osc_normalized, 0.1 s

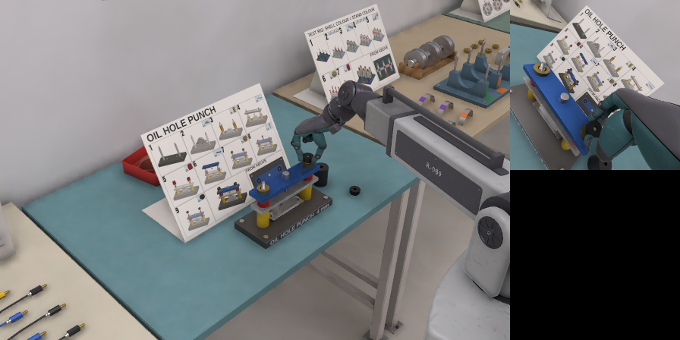R 656 -215 980, -1 1 -100, 98 20 0, 21, tips 13 28 121, 24 62 122, 7 66 123, -8 29 64, -17 31 57. Base. Camera -89 909 1858, 52 -64 -57, -77 -64 0

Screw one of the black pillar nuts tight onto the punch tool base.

[0.003, 0.000, 0.000, 0.003, -0.003, -0.319, 0.86, 0.000, 0.000, 0.000, 0.000, 0.000, 0.000, 0.000, 0.000, 0.000, 0.000, 0.000, 0.000, 0.000, 0.000, 0.000, 0.000, 0.000, 0.000]
